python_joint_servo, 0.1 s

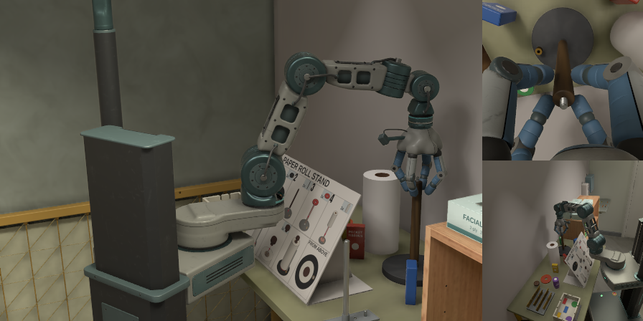R joints 35 16 16 89 -1 74 -54, 448 -400 241, 1 0 -100, 100 7 1, 35, tips 0 -27 157, 27 0 157, 0 27 157, -27 0 157. Torso joints 589. Base. Camera -1121 -1092 808, 75 60 -28, 62 -78 -3
arm.servo_j([0.611, 0.277, 0.282, 1.552, -0.021, 1.299, -0.939])
arm.gripper.move(0.035)
arm.move_thumb(0.000, -0.027, 0.157)
arm.move_index(0.027, 0.000, 0.157)
arm.move_middle(0.000, 0.027, 0.157)
arm.move_ring(-0.027, 0.000, 0.157)
torso.move(0.589)
base.move(0.000, 0.000, 0.000)

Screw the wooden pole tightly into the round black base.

arm.servo_j([0.669, 0.186, 0.276, 1.560, -0.001, 1.299, -1.389])
arm.gripper.move(0.034)
arm.move_thumb(0.000, -0.026, 0.157)
arm.move_middle(0.000, 0.026, 0.157)
